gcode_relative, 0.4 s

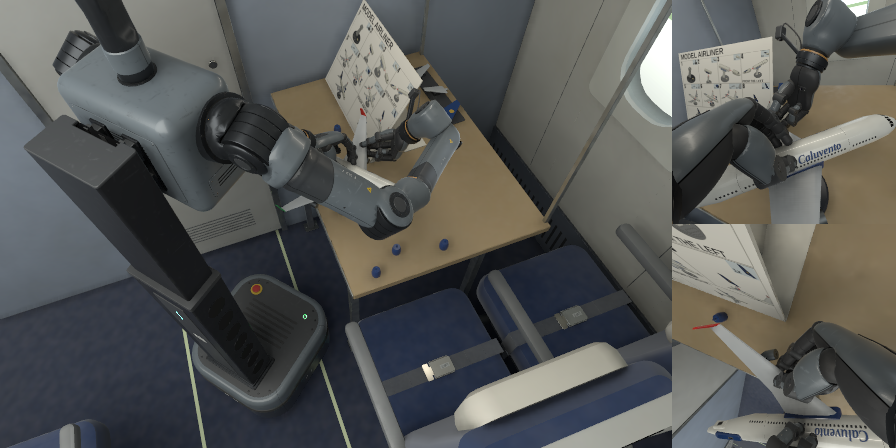R 449 -224 981, -42 88 -24, 25 -14 -96, 0, tips 18 40 122, 24 56 126, 6 55 125, -14 43 56. L 345 -227 1009, 6 -43 -90, -100 3 -9, 19, tips 18 -32 121, 25 -64 124, 6 -70 126, -14 -43 57. Base. Camera -320 -660 1939, 44 33 -84, 52 -85 -6

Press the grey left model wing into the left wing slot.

T1 G91 G1 X0.0 Y0.0 Z0.0 A0.0 B0.0 C0.0 S1.3
T1 M100 (thumb) -8.0 -45.3 30.5
T1 M100 (index) 2.6 30.7 15.8
T1 M100 (middle) 0.0 25.0 15.7
T2 G91 G1 X0.1 Y0.4 Z0.0 A0.0 B0.0 C0.0 S48.6
T2 M100 (thumb) -7.4 62.8 26.9
T2 M100 (index) 4.1 -41.1 10.9
T2 M100 (middle) 0.0 -41.0 13.8
T2 M100 (ring) 0.1 3.0 8.1
